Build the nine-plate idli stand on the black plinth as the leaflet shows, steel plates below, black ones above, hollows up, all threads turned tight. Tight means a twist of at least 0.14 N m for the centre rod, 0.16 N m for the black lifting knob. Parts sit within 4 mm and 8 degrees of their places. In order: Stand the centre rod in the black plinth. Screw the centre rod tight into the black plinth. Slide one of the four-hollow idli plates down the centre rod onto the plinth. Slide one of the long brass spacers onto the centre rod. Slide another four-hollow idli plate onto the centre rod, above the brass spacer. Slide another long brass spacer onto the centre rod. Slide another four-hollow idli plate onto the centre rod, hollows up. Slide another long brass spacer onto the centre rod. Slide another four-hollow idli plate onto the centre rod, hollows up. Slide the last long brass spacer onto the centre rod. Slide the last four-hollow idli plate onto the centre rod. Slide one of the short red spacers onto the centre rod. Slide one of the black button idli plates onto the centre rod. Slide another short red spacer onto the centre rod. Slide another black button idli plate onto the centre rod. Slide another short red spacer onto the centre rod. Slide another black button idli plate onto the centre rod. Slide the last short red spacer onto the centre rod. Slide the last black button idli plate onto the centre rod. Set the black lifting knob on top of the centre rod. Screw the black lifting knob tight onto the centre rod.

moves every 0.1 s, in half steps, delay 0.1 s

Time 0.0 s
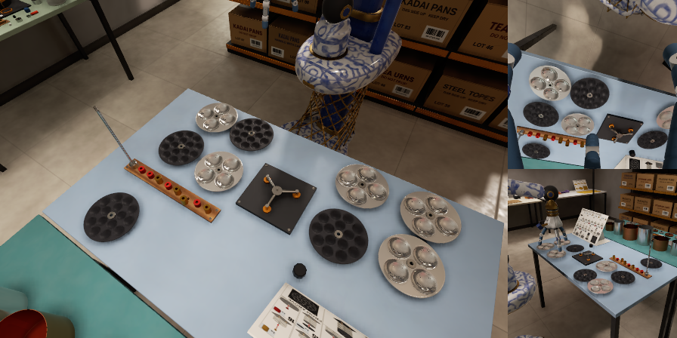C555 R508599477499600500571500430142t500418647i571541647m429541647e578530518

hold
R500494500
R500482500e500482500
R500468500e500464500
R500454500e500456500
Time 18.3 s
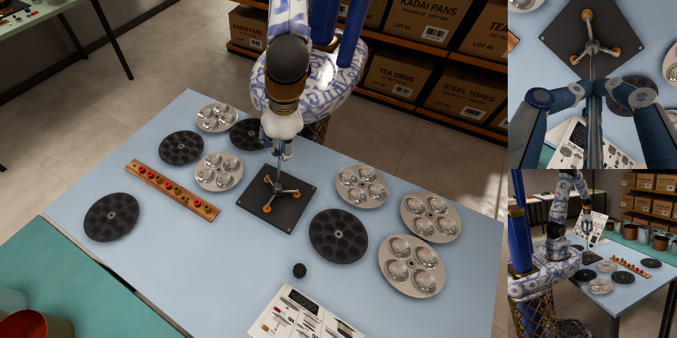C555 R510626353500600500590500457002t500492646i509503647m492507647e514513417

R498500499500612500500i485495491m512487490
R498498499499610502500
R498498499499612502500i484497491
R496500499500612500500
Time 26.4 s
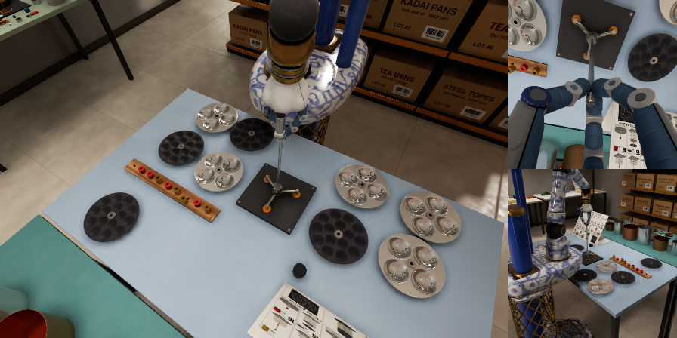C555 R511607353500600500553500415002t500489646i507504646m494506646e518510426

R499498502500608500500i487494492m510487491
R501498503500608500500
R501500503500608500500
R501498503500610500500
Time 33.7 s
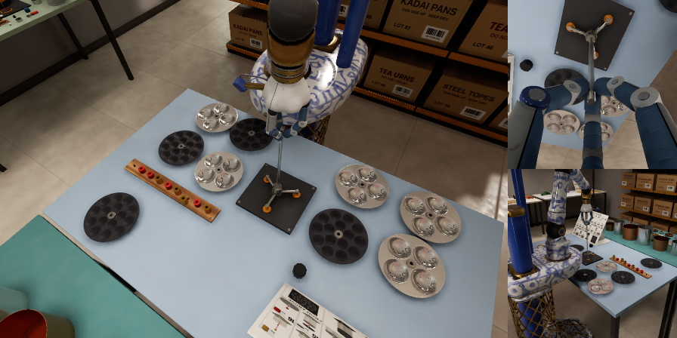C555 R511608353500600500573500568004t500488647i509505647m493505647e515510427

R500498500500610500500i485492491m512491491
R499498502500608500500m511491492
R499498502500610500500
R499498502501610503500
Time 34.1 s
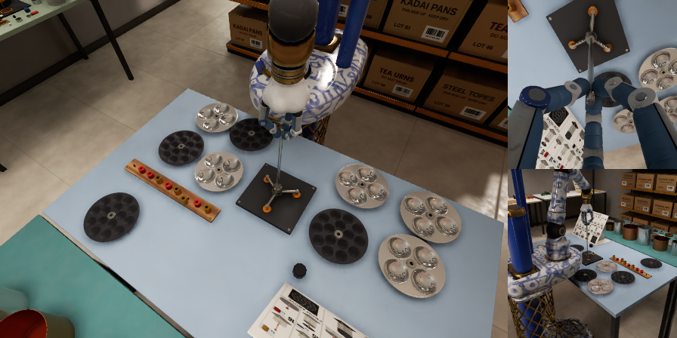C555 R511608353500600500599500484002t500488646i508503646m495505646e516510426

R499498504501610503500
R501498504500610500500m510490492
R501498504500610500500
R499498502500610500500
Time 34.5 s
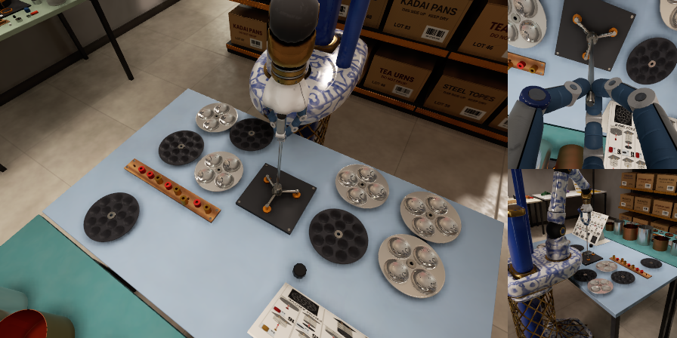C555 R511608353500600500565500424002t500489646i507503646m494506646e517510426

R499498502502610501500t500510495i487494492m510487492
R499498504502610501500
R499498504499610502500i487497493m509484492
R499498504499610502500
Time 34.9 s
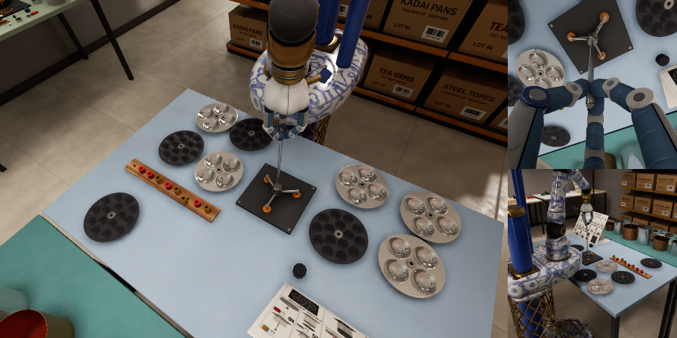C555 R511608353500600500479500402001t500490646i506502646m494508646e518510426

R501498504500610500500
R501498504500610500500m509483491
R501498504502608501500
R502498505502608501500i487498492m508482490
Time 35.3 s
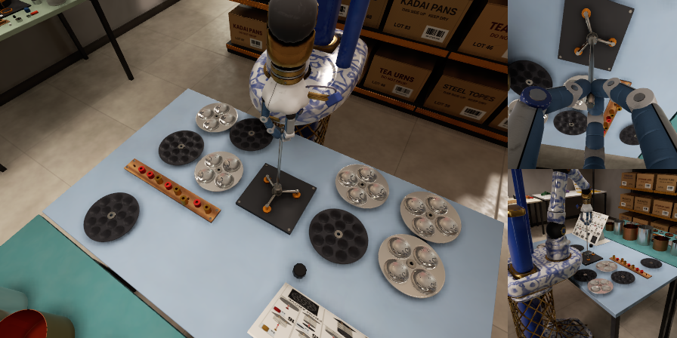C555 R511608353500600499420500440001t500490646i506503646m494508647e519510426

R502498505500610500500
R504498506499612502500
R504496506500610500500
R505496504500610500500i486498493
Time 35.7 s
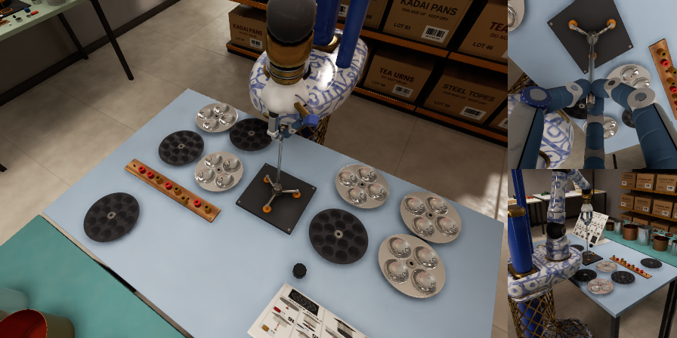C555 R510608353500600500401500516002t500490646i507503646m494507646e520510426

R505496504502608501500
R506496502502610501500e513500498
R506498502499606502500
R506498502499588502500
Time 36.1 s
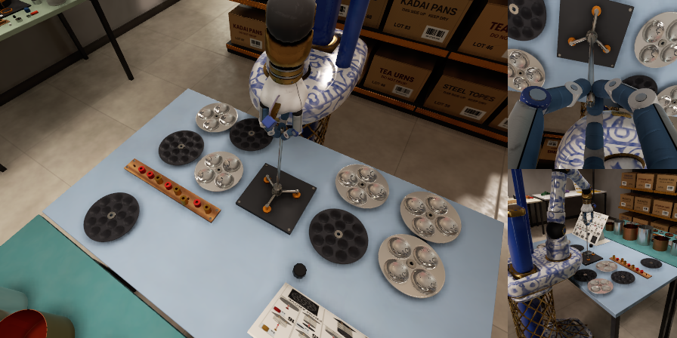C555 R510608353500600500444500583002t500490646i506505646m494507646e521510426

R506496500500564500500
R506496500500534500500
hold
Ri490493494
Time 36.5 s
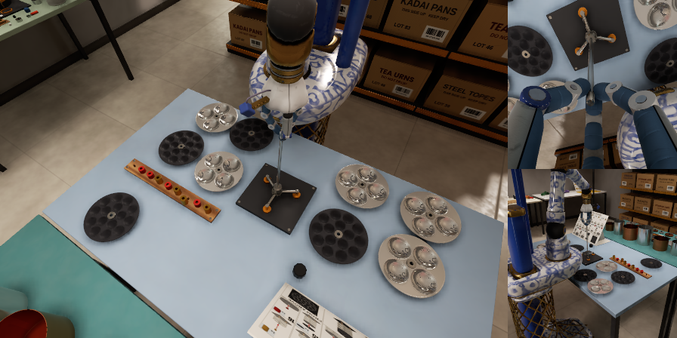C555 R510608354500600500490500599002t500489646i504507646m494505646e522510426

R503498497t500511494i494491495m511487491
R498500499500498500500t500506497i500496500m506499498
R498500499500486500500t500501499i507500502m500504501
R498500499500466500500t500496501i511503503m495507503
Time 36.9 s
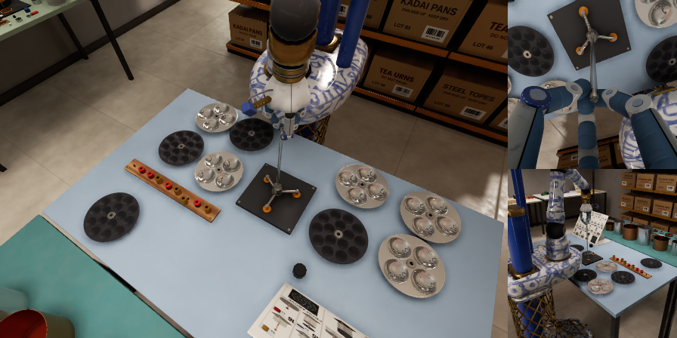C555 R511607354500600500490500599001t500490646i497507643m493496643e522510426

R498500499500434500500t500496500i512504503m494507502
R498500499501408498500m495506501
R498500499501396498500i506499501m498505501
R500500500500394500500i504497500
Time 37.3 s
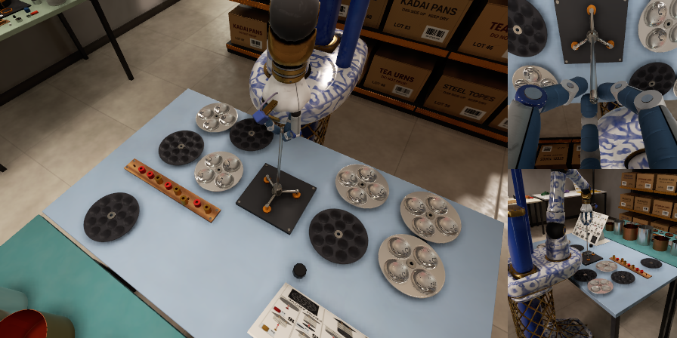C555 R511607353500600500440500580011t500485646i508511646m487504646e521510426

R500498500500394500500i503497500
R500498500501394498500m500501500
R500500500501394498500
R500500500501394498500i501500500
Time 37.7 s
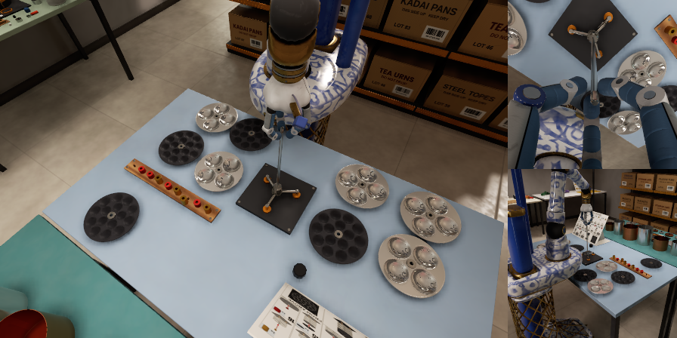C555 R511607353500600500403500524012t500485646i512508646m488506646e521510426

R500500500499392497500m499501500
R498500499499394497500
R499500502500394500500
R500500500500394500500
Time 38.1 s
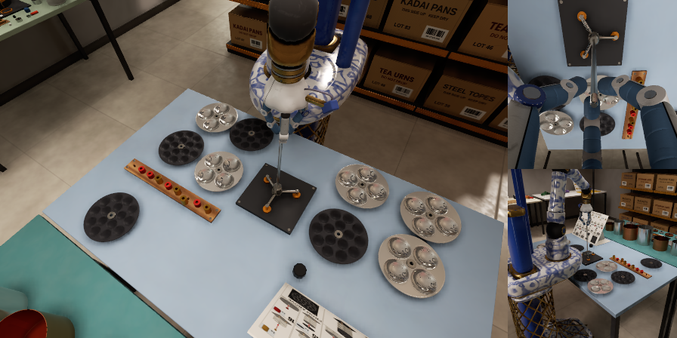C555 R511607353500600500420500440013t500485646i512508646m487507646e519510426

R500500500501392498500
R500500500501392498500
R500498500500394500500
R500498500500394500500
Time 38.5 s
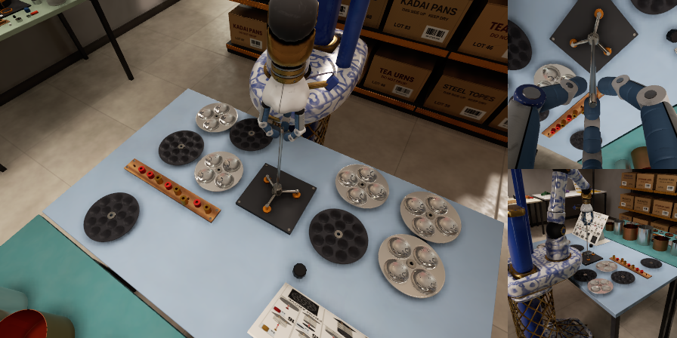C555 R511608353500600500478500402014t500485646i513508646m487507646e519510426

R500500500501394498500
R500500500501394498500
R500500500500394500500
R500500500500394500500
